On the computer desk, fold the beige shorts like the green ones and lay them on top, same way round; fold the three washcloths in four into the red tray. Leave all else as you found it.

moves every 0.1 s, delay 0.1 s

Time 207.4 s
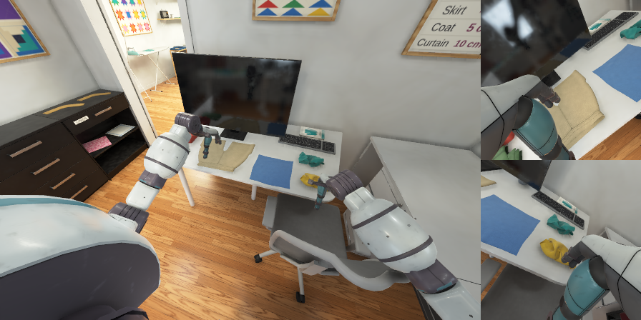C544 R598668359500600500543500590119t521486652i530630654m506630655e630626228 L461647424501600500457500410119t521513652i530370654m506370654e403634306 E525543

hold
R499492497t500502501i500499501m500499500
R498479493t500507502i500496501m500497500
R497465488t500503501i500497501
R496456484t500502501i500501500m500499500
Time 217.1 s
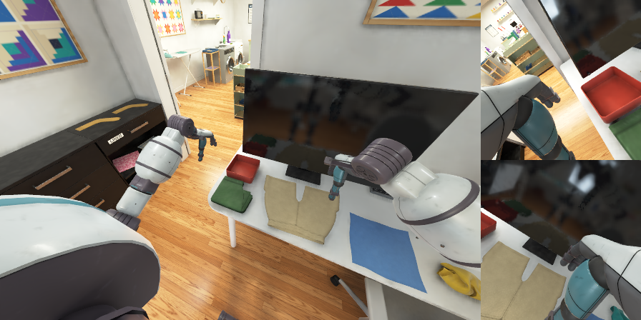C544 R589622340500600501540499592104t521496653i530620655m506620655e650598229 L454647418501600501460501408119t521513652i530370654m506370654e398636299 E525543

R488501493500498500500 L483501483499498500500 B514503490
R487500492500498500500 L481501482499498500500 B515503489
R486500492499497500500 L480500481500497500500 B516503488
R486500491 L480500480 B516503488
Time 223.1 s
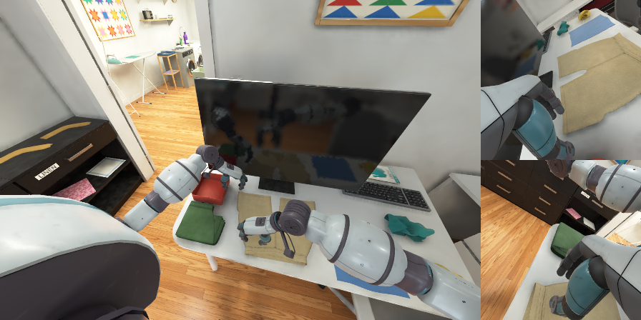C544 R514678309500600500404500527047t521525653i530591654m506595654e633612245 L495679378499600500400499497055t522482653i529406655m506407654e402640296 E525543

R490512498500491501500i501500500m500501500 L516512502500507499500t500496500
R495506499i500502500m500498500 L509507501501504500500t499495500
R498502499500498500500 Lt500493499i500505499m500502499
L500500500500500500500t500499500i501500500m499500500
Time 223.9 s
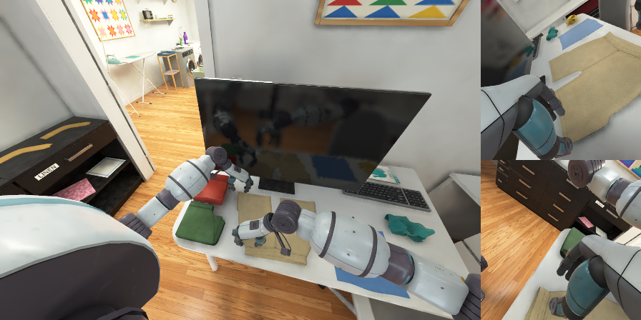C544 R510683308500600500401500516046t521525653i530591654m506592654e631613248 L501683379500600500400500506046t522475653i530409655m505409654e406641298 E525543

R501501500
hold
R500501500
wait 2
R501510501 L501510501
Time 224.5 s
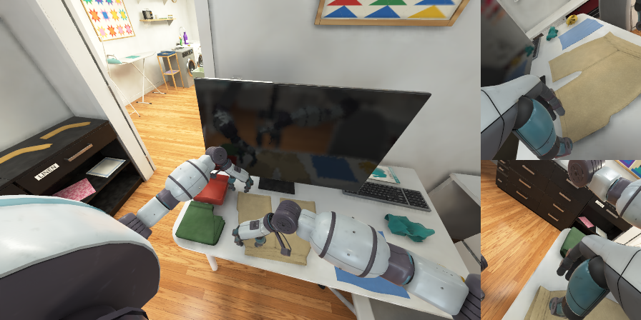C544 R511683309500600500401500516046t521525653i530591654m506592654e631613248 L501683379500600500400500506046t522475653i530409655m505409654e406641298 E525543

R502521502 L503521502
R502528502 L503528502
R502527502 L503527502e509507494
R501526501 L501526501
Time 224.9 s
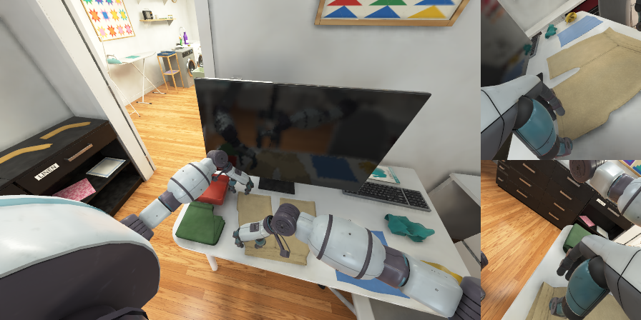C544 R511691309500600500401500516046t521525653i530591654m506592654e629616246 L501691380500600500400500506046t522475653i530409655m505409654e409643297 E525543

R500525500 L500525500
R500517500 L499516500
L500506500
hold
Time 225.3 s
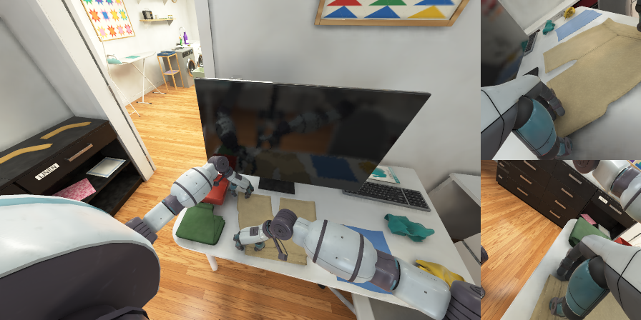C544 R512699310500600500401500516045t522525653i530591654m506591654e627619246 L502698380500600500400500506045t522475653i530409654m506409654e411644296 E525543

R500503500t500499501
Rt500500501i500499500m500499500 Lt500499500i500500501m500501500
Rt500504500i500496500m500496500 Lt500501500m500500501
Rt501511499i500493499m500497500 Lt500492499i500504500m500502500
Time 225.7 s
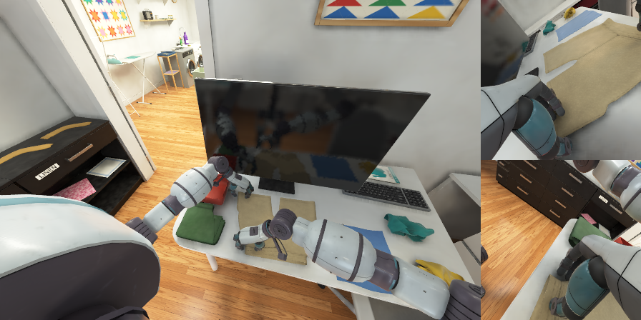C544 R511699310501600500401501516045t521525653i530590654m506591654e627619247 L502698380501600500400501506045t522475653i530410654m506409654e411644296 E525543

Rt502525495i500485497m500493499 Lt500499500i500501500m500501500
Rt504536490i500479494m500490497 Li500501500
Rt503528491m500490497 Lt501490498i500509498m500504499
Rt501511497i500492499m500493499 Lt500501500i500501500m500500501
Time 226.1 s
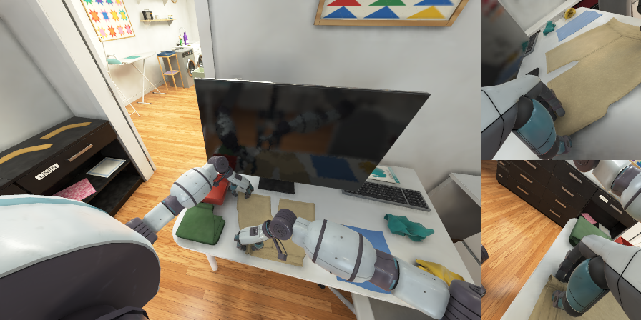C544 R511700310501600500401501516007t523550648i530573651m506582652e627619246 L502698380501600500400501506041t521472653i530411654m506411654e410644296 E525543

Rt500499502i500499501m500498501 Lt500498500i500502500m500501500
Rt499494503i500501502m500500502 Lt500491499i500506500m500503500
Lt501482496i500511498m500506499
Rt499493502i500502501m500501501 Lt502472491i500519495m501510497
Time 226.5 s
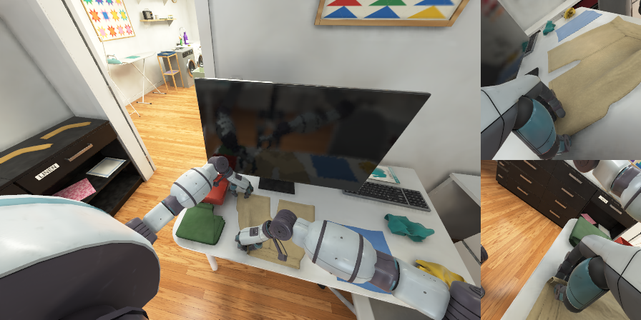C544 R511699310500600500401500516008t523548650i530574653m506579653e627619246 L502698380501600500400501506029t522465652i530416654m506414654e410644296 E525543

Rt499489503i500506501m500503501 Lt499507502i500498501m500500501
Rt499486503i500508501m500504501 Lt499510504i500495502m500498502
Rt499487503i500507501 Lt500504502i500499501m500500501
Rt499488502 Lt501489498i500506499m500503500
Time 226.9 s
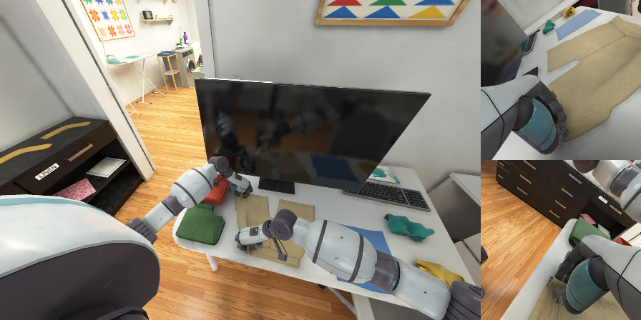C544 R511699310500600500401500516022t522540652i530581654m506582654e627619246 L502699380500600500400500506020t522460652i530422653m506418653e411644296 E525543

Rt500496502i500500501m500498500 Lt501487496i500508498m500505499
Rt500498501i500501500m499500500 Lt501483495i500511497m500507499
Rt501511498i500493499m500496499 Lt501490497i500508498
Rt502523493i499485495m500492497 Lt500498500i500503500m500502500
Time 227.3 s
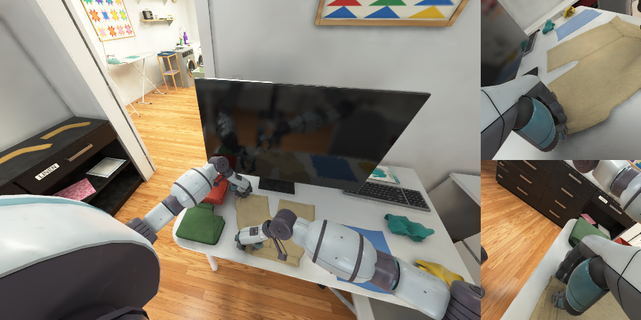C544 R511699310500600500401500516025t521537653i530583655m506582655e627619246 L502699380500600500400500506000t523446648i530429652m506424652e410644296 E525543

Rt503532488i499480493m501489496 Lt500497499i500505499m500502500
Rt503526490i499483494m500490497 Lt501488496i499510497m500505499
Rm500493498 Lt501489496
Rt503520492 Lt502485495i499512496m500505499
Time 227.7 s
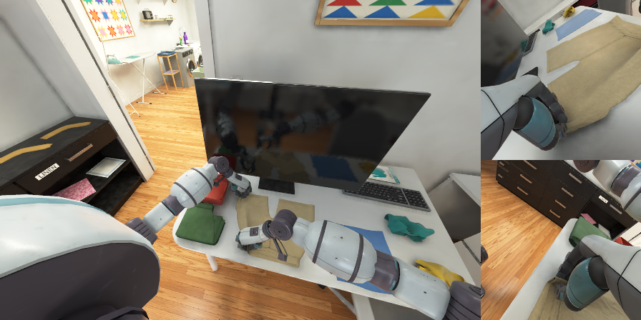C544 R511699310500600500401500516002t522552649i529573652m506575652e627619246 L502699380500600500400500506000t523446649i530430652m506428652e410644296 E525543

Rt503521491i500484495m500493498 Lt503482492i500516494m500505498
Rt503522490i500483494m500492497 Lt503481491i500517493m500506498
Rm501491497 Lt503480491i500518493
Rt503523490i501482494m501491497 Lm501506498
Li499518493
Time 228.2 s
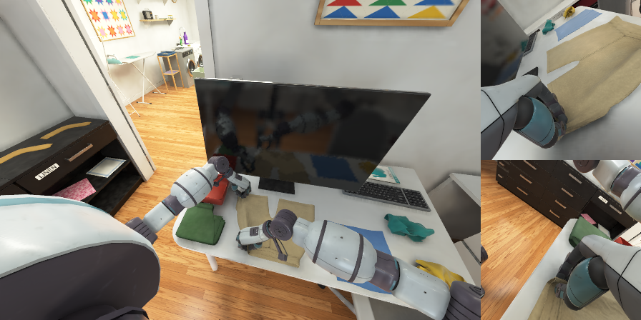C544 R511699310500600500401500516001t522552650i529573653m506574653e627619246 L502699380500600500400500506000t522443649i530431653m506431652e410644296 E525543

Rt503524489i500482493 Lt503480490i499519492m500506498
Rt503525489i499481492m500490496 Lt503479490
Lm500507498
hold
Li498519492
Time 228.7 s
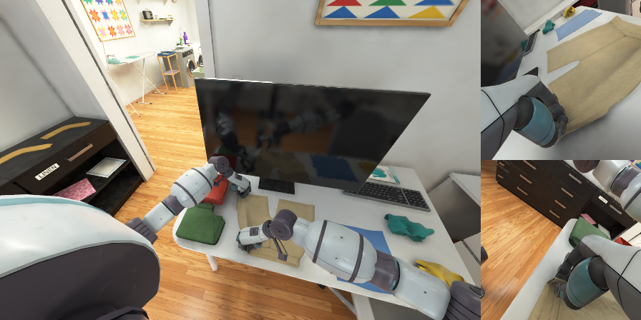C544 R511699310500600500401500516001t523551650i530573653m506573653e627619246 L502698380500600500400500506000t522443649i531431653m506432653e410644296 E525543

R501500500t503526489 L499502500t503478490
R501497500500500501500 L499496500500500501500
R501494500500500502500 L501489501501500502500i500520492m501507497
R502490500501501503500t503526488i499480492m501490496 L503480501501501503500
R503486500501501504500m501489496 L506473499501501504500t504478490i500521491
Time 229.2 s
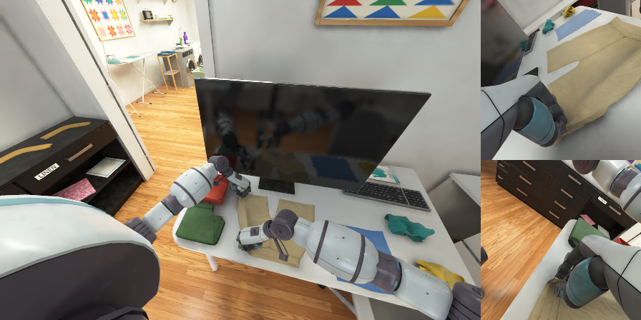C544 R512698309498600500401498516001t523552651i530573653m506573654e629618244 L502696380499600501400499506000t521442649i529431654m506432653e410643297 E525543

R504485498501500505500 L508470498501501505500m500508497
R506484498501500505500 L511470496500501505500m500508496
R508485498501501505500t503527488i500479492 L515470497500501505500t505477489i502521491
R509485498501501505500 L518471496501501505500i503522491
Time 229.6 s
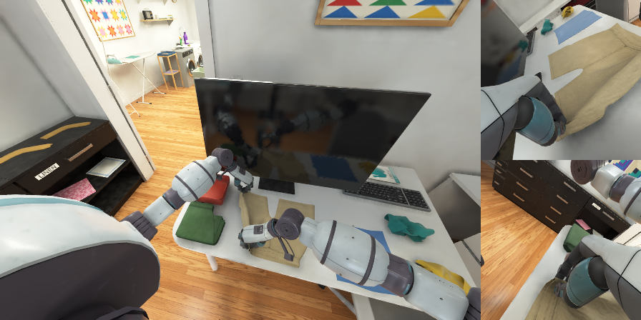C544 R514691309492600502402492517000t522552651i530573654m506572654e633616240 L506683379492600502401492508000t520443650i526431654m506433653e411640303 E525543

R510487497500500505500 L521473495501501505500
R511487497500500505500i498479491m500489495 L522475495501501505500t505477489m501508496
R512487497501500505500 L524477495500501505500t504478489e522498515
R513489497501501505500t502528487i498478491e513491487 L526478494500501505500
